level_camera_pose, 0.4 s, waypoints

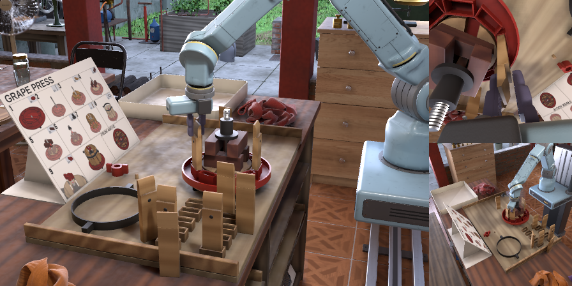R -39 452 1207, -3 100 9, -95 0 -32, 16. Base. Camera 621, 0 37 93, 100 0 0
R490613552497600509405500468016 B500500500

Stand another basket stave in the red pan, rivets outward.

R491611552
